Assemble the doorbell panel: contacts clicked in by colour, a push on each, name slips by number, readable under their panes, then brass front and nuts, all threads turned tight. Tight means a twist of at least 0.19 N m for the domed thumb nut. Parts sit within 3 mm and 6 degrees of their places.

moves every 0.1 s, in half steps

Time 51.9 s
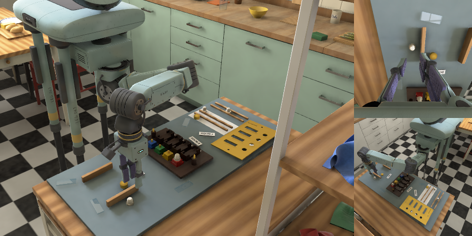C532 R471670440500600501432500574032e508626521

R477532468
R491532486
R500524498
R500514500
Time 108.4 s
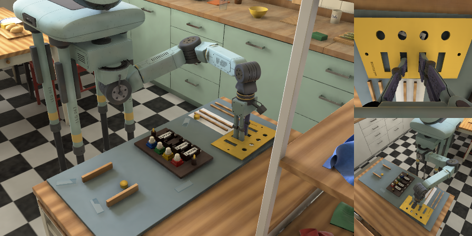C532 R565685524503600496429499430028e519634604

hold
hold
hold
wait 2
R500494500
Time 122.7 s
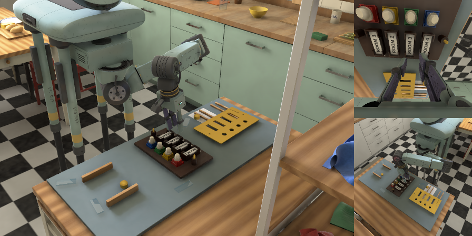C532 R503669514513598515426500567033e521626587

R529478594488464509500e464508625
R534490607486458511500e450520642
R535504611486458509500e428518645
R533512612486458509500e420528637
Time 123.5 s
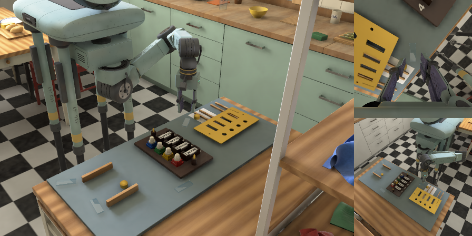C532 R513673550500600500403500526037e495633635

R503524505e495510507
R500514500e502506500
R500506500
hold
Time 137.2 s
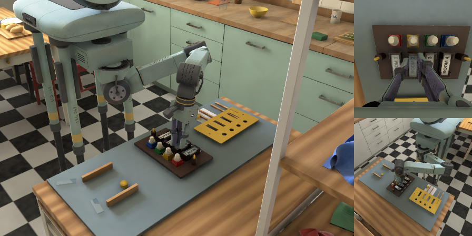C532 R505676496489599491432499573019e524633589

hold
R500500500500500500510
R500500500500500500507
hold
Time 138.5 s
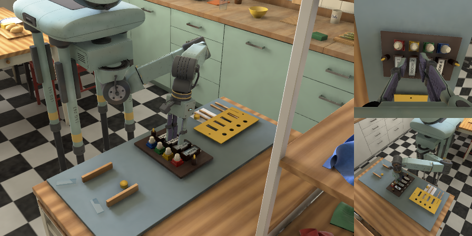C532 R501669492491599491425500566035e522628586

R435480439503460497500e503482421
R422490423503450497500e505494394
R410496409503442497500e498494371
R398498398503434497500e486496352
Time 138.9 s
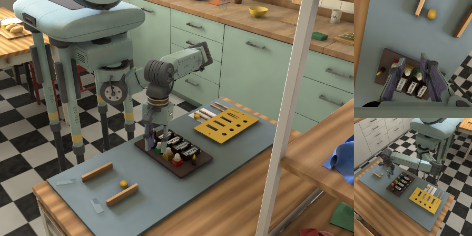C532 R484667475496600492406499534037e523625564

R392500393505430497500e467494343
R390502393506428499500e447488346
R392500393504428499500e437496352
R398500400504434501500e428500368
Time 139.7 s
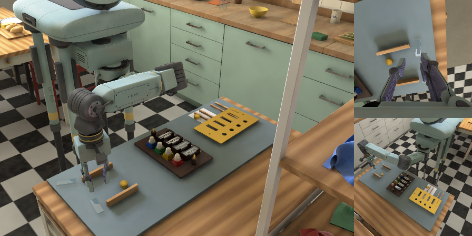C532 R446670437500600500413500450037e498623511

R477532472498482500500
R491530488
R500522498498498500500
R500516500
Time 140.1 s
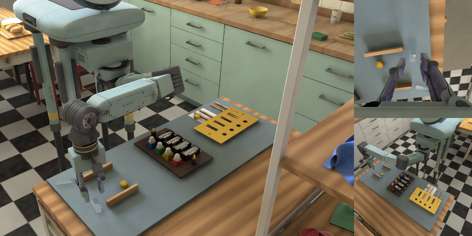C532 R444676435500600500416500445037e495625508

hold
hold
R502500500
hold
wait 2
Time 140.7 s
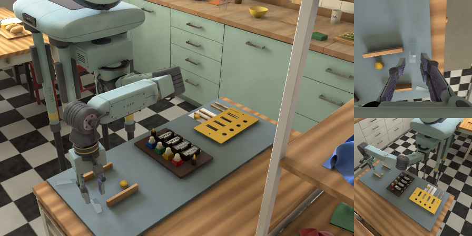C532 R444676435500600499416500445037e496625508

R500508502500502500492
R502520502
R502532502
R500538500
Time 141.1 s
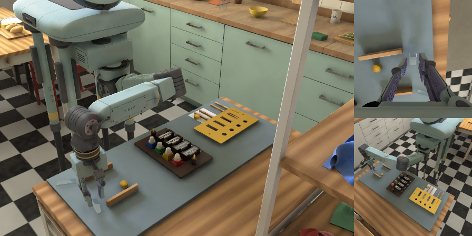C532 R444681435500600499416500446029e497627508

R500534500
R500526500
hold
hold
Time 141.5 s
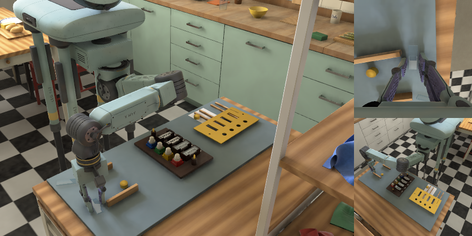C532 R444686435500600499416500446029e498629507

R502500500
R502500500500500500481
hold
hold
hold
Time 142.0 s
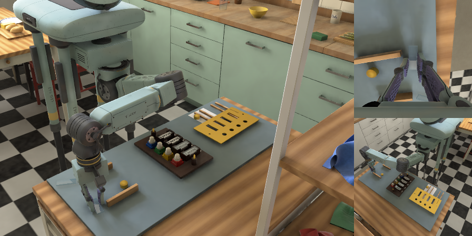C532 R444686435500600499416500446020e498629508

hold
hold
hold
hold
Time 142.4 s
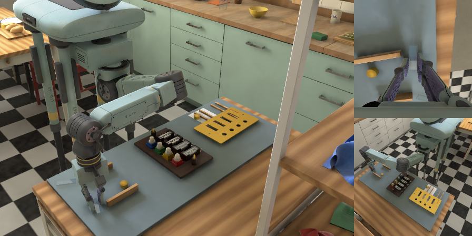C532 R444686435500600499416500446019e498629507

R500486500
R500470502502502500500
R504448507502504500500
R511434514500508502500
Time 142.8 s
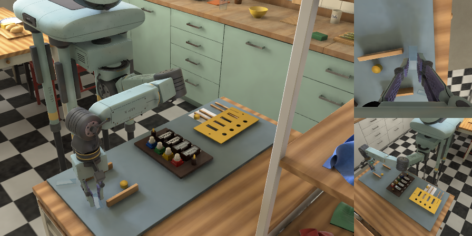C532 R445679435500600500415500447019e497627508

R525432531502518502500
R542440552502528502500
R559462573504540501500
R575482590506550501500
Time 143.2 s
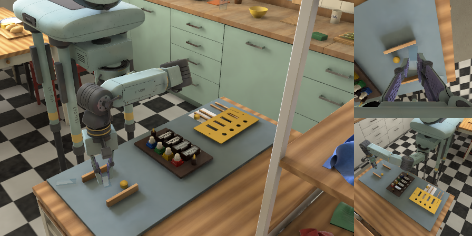C532 R453667446499600501406500465019e504623518

R585496606508558500500e574530586
R593500617508566500500e575538598
R599502624510570500500e568534612
R599502625510570500500e550514626
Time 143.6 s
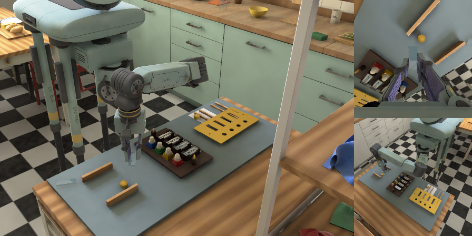C532 R472667470501600505401500510019e519629539

R599502624510568498500e537500639
R594502619510564498500e522496636
R583504605508558498500e508494627
R572508593507552496500e497492617
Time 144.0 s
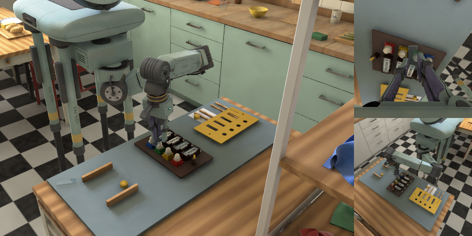C532 R491667494505600508416500554019e524629569

R557514573505542497500e493494596
R543520554503530497500e496510566
R528524533504518499500e497510544
R511522514502508500500e495498524
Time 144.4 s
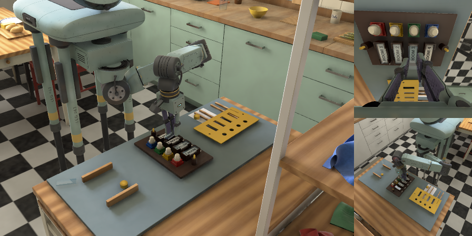C532 R501671507509599509431500573019e523630585

R503516503e492486512
R500510502e492484510
Re495490507
R500502500
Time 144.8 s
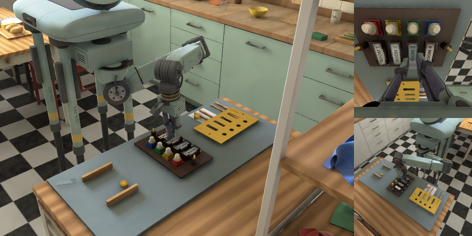C532 R501673507509599509432500573019e522627587

hold
hold
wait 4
R500504500
R500508500
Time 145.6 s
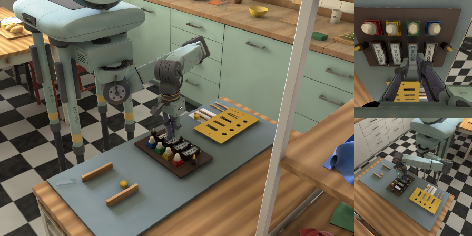C532 R501674507509599509432500573019e522627587

R500510500
R500510500
R500510500
R500508500
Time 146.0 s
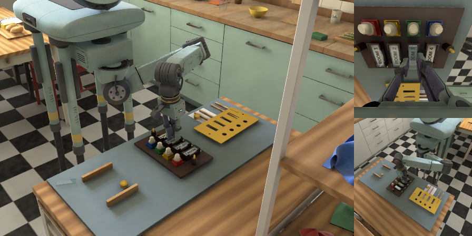C532 R501676507509599509432500573019e522628587

R500506500
hold
hold
R500500500500502500510
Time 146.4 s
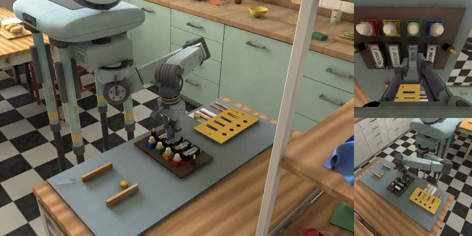C532 R501677507509599509432500573019e522629587

R500500500500502500507
hold
hold
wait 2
R500494500
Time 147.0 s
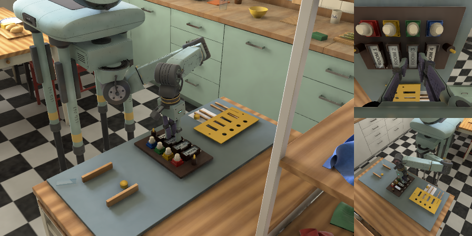C532 R501677507509599509432500574027e522629587

R500486498
R495476497
R489468494500502500510
R472466484498504500500
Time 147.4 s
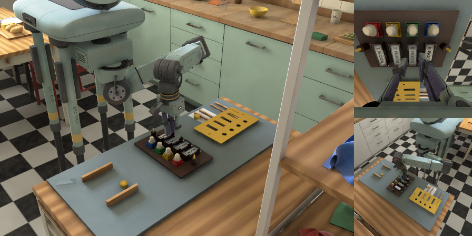C532 R500672507509599509433500574028e522627586

R453468472498508500500
R432478460498512502500
R415488451499516504500
R399496442497520505500
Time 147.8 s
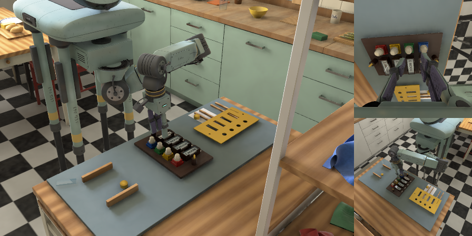C532 R487667499508599507439500579037e521621574

R387500433497522505500e491492385
R380500428497522505500e487504368
R371500424497524507500e472500363
R368500423495524507500e462514355
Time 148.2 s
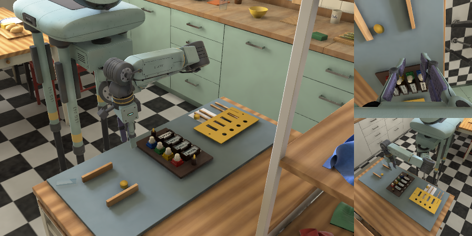C532 R461667483506600504453499588037e517620547

R369500425495524507500e450520359
R380502428495522507500e441510380
R384504431497522505500
R398508438497518505500
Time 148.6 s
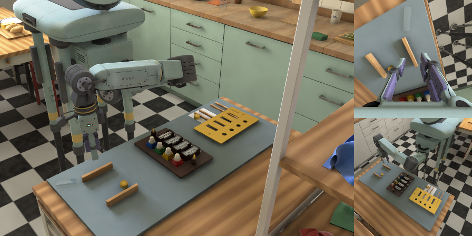C532 R435667468503600502469499595037e504621520

R415514449497516505500
R436522461497512505500
R455528471497508503500
R476530483498504502500
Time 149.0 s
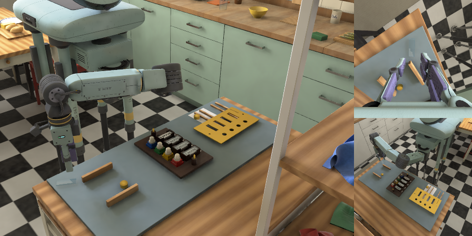C532 R420671459501600501478500597037e494623508

R490530492498502502500
R500524498
R502514500
R502506500
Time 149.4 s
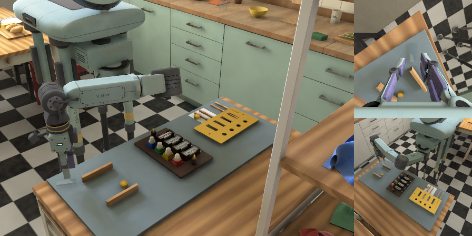C532 R419676458500600500478500598037e494625507

R500502500
hold
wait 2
R500510500500500500492
R500520500
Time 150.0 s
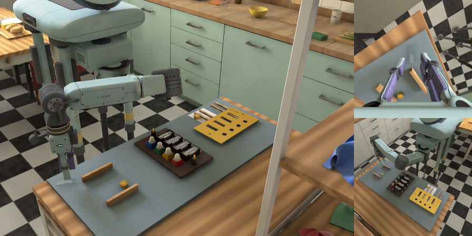C532 R419678458500600500478500598034e494626507

R500532500
R500536500
R500534500
R500526500
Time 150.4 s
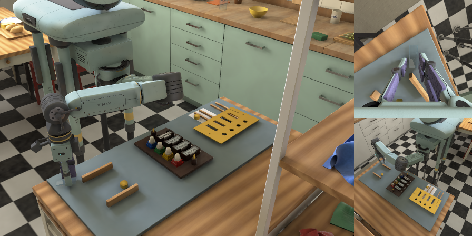C532 R419685458500600500478500598029e495629506

R500512500
hold
R500500500
R500500500500500500481
hold
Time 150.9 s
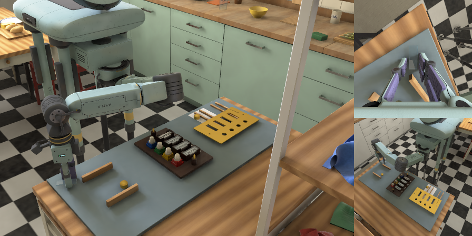C532 R419686458500600500478500598027e496629506

hold
hold
hold
hold
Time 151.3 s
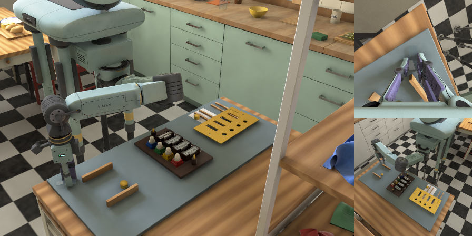C532 R419686458500600500478500598020e496629506

hold
hold
R500488500
R500474502
R505452503
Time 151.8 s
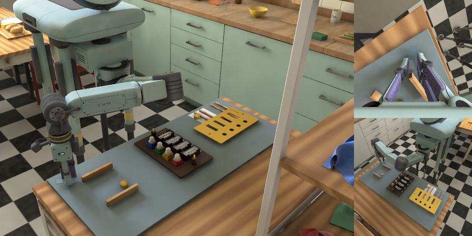C532 R419683458500600500478500598019e495628506

R510438508500498500500
R525434519502494498500
R542442532502492498500
R561460546501488496500
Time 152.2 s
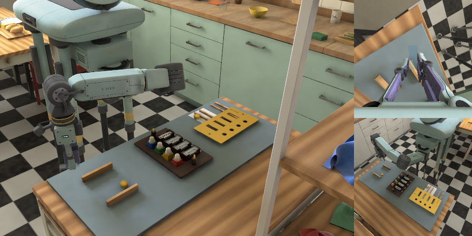C532 R424670462501600500475500597019e498622512

R578476558501484496500
R593490570503482495500
R604498580505478495500
R613502584505476495500
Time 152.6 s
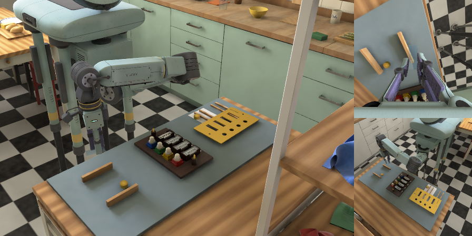C532 R443667477504600501462501593019e511621531

R616502587505476495500
R618500589505476493500
R620500590505476493500
R613502584507478494500
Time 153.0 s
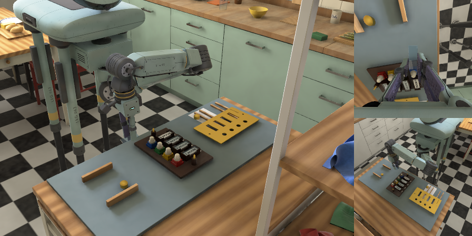C532 R468667496507600503446501584019e523626559

R603504578507480494500e506504628
R591506568505482495500e495498618
R577508561503484495500e486496603
R561516546503488497500e481490582
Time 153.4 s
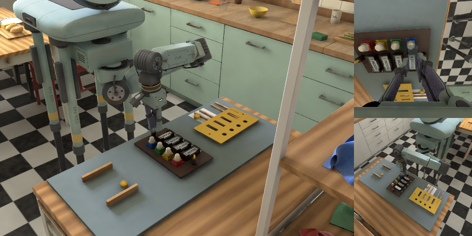C532 R487668511509599507436500576019e523628584

R546520533503490497500e484494559
R524520517e496506528
R510520506e500508510
R502516502
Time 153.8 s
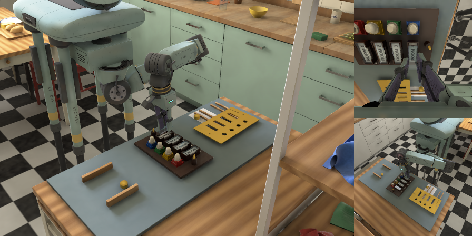C532 R494672515510599509432500574019e521628592

R500510500
hold
hold
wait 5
R500502500
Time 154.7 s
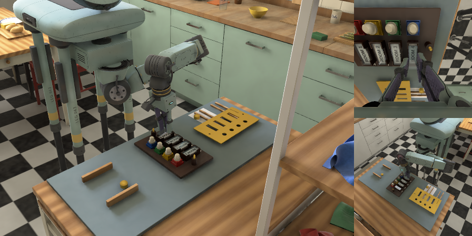C532 R494673515510599509432500574019e521628592

R500504500
R500508500
R500510500
R500510500
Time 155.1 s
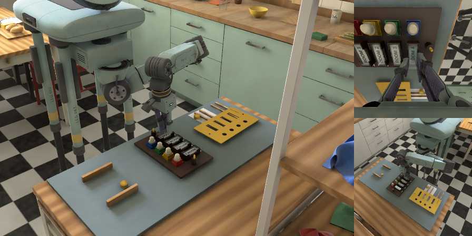C532 R494675515510599509432500574019e521629592

R500510500
R500508500
R500506500
hold
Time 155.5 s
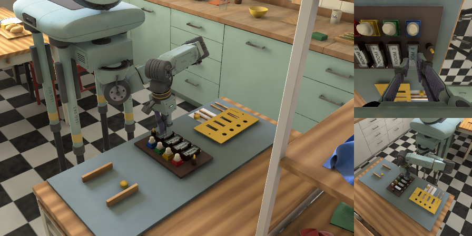C532 R494676515510599509432500574019e521630592

hold
hold
R500500500500500500510
R500500500500500500507
hold
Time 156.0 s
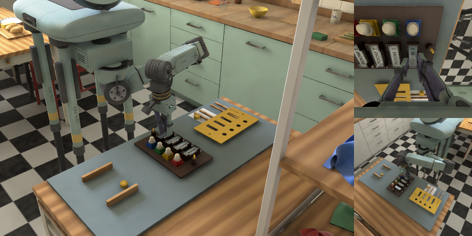C532 R494677515510599509432500574024e521630592

hold
hold
hold
R500494500
R502486500
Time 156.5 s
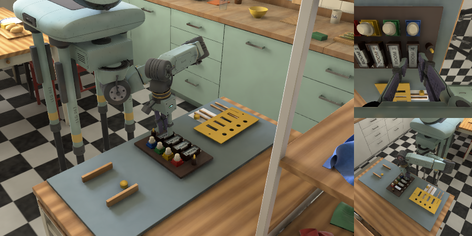C532 R494676515510599509432500574027e521630592

R505476503500496500500
R512468508500488502505
R533464517498474502500
R553468527497458503500
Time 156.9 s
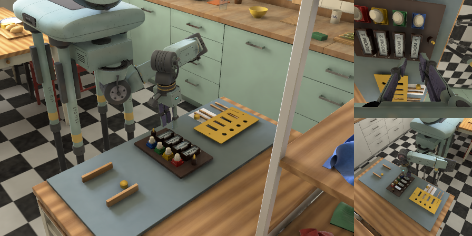C532 R499669518507599509423500563032e520628595

R572480539497442503500
R588490546494428501500
R602496555494416501500
R608498560494412501500
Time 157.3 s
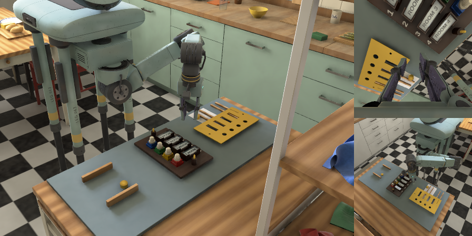C532 R518667529500600507401499514032e514628609

R614500563494408499500
R612502561493410495500
R598508554493418495500
R586516547495428495500
